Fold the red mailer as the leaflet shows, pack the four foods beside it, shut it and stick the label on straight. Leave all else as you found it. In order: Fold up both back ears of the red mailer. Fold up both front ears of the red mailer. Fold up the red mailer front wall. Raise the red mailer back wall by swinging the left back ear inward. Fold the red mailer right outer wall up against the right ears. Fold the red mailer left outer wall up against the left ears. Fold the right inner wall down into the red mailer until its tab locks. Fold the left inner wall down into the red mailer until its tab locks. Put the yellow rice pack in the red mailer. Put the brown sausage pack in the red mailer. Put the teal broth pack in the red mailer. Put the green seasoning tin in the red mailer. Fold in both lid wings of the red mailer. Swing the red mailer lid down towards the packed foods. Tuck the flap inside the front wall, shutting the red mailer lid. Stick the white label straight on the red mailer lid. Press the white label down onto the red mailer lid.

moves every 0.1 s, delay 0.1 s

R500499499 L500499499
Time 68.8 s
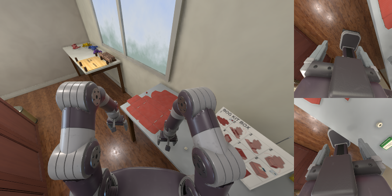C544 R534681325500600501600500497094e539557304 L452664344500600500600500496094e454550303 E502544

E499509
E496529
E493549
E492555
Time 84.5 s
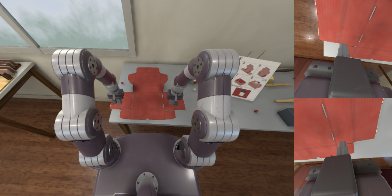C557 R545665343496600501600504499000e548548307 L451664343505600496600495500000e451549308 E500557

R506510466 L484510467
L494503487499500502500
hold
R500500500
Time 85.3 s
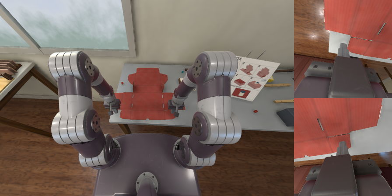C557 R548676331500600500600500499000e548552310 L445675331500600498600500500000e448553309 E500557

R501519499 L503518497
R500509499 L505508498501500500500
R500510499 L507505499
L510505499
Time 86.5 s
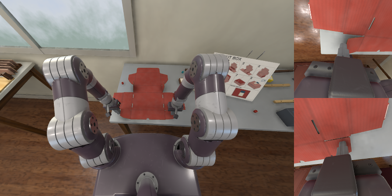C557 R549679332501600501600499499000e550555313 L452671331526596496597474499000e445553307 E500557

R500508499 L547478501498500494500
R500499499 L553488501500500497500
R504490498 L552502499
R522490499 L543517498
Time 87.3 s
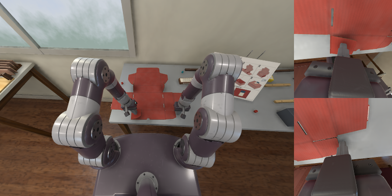C557 R559679331499600500600501499000e556555311 L482676330534594493594466499000e459558309 E500557

R493506499
R489506499
R486506499
R487506499
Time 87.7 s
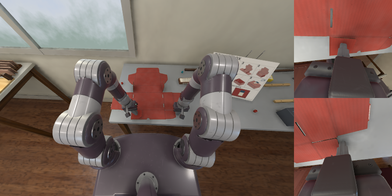C557 R558679332501600501600499498000e555555312 L482677331534594494594466499000e459558310 E500557

hold
hold
R491499499499500505500
R491492499499500510500
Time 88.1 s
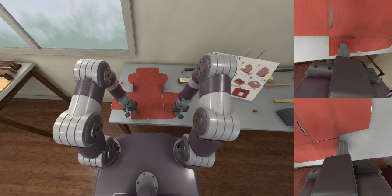C557 R556679331500600500600500498000e554555312 L481676331533594494594467499000e458558310 E500557

R491486500499499515500
R490483501498499519500
R486481501496499520500
R479479501495499518500
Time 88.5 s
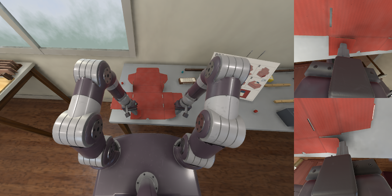C557 R555673331478597497597522500000e560553307 L481676331533594494594467499000e459558310 E500557

R466476501496500513500
R452478501
R446488501500500503500
R447501501
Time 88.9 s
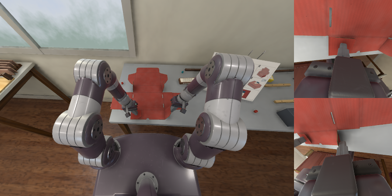C557 R538665332467594493595533499000e554549304 L482676331534594494594466499000e460558309 E500557

R456517500
R466527500
R479528500
R489522500
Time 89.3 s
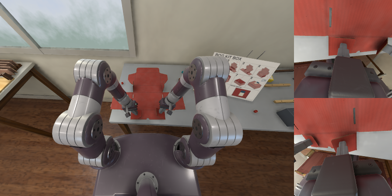C557 R524674331467594493594533499000e545556309 L482676331534594494594466499000e460558309 E500557

R495512499
R498504499
hold
hold
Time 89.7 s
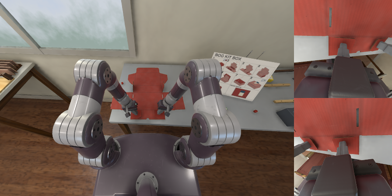C557 R523677332466594494594534499000e545558311 L482676331534594494594466499000e459558310 E500557

R502492499499500499500 L498493498499500501500
R507478499499500498500 L493480499499500502500
R516462500501499495500 L484463501500501505500
R520454498503495492500 L478454504503504507500
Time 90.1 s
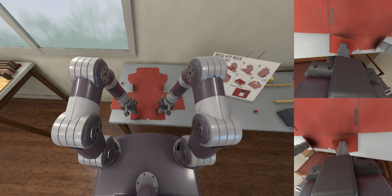C557 R525671331468595494595532499000e545554307 L480671330532594493595468499000e459555307 E500557

R506463494506482490500 L485461514507517505500
R487478491509468489500 L496474527511531503500
R474491491510461490500 L506487536513538500500
R468499492509459492500 L512494538513540498500
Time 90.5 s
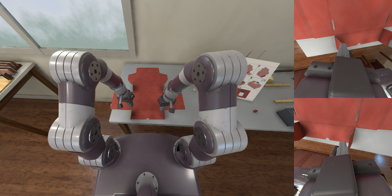C557 R525658330484599497593516532000e543543297 L476657339525597497591476467000e457545300 E500557

R466506494508458494500 L516501537513541498500
R466510496507458495540 L518506538514541498500
R465513498505458495540 L520512540513541497500
R464515498505458495540 L521517542513541496540
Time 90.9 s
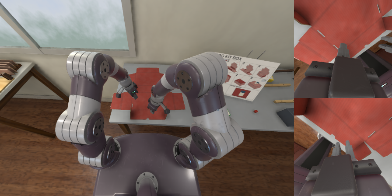C557 R510661327494600502558502581034e532544294 L483658355526596499555484418000e460550307 E500557

R464516499505458495540 L521520542513540496540
R467515499504460495535 L520519539512538497540
R479509498503475497500 L514512524508524498540
R492503498501491500500 L506504509504509499540
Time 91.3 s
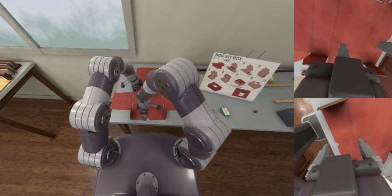C557 R495667326501600507502493600094e519550295 L492666372530595498500498400025e465566321 E500557

L501499500502501500540
R502499499500500500500 L500498498501500500540
L500499499501499500529
R500500500 L500500500
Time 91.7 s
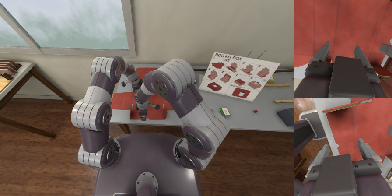C557 R495667327500600507501493600094e518550296 L491666373531595500499500400094e465565322 E500557

L500500500500500500500
hold
hold
R503517503 L504516501
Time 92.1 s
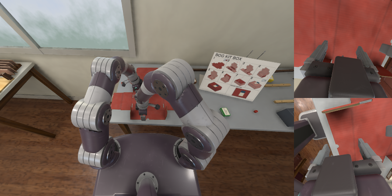C557 R495668327500600507501493600094e518550296 L491666373531595500499500400094e465566321 E500557

R505532506 L507533503
R504531507 L506535502
R502519504 L502526500
R500507503 L500512498
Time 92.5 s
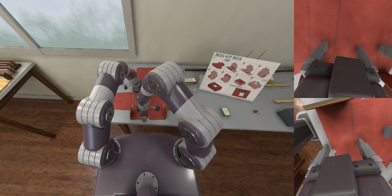C557 R496679329500600506501494600093e515558303 L493677374531595500499501400093e466573326 E500557

R500504505 L500511497
R500504509
R500503511
R501503513503500500500
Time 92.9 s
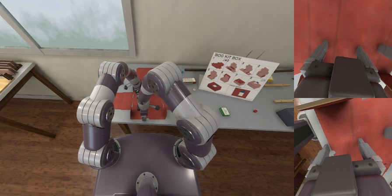C557 R496679332500600504501496600094e515559306 L493677376531595500499501400093e466574328 E500557

R501502511
R501500510504500500500
R501497510505500501500
R501493510505500502500
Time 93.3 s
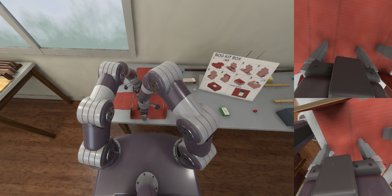C557 R496679333500600504501496600094e515559307 L493677376531595500499501400094e466574328 E500557

R500490510505499503500
R500486510507499504500
R499482510509499505500
R499478510510499507500
